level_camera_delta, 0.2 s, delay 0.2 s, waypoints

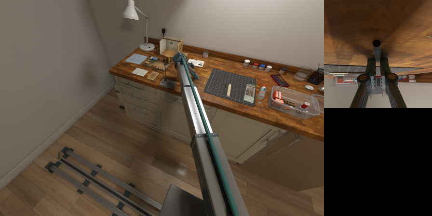R 284 645 896, 72 70 -3, 5 0 100, 7. Camera 665, 0 76 65, 100 0 0

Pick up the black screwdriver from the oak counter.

R500474500500500500493
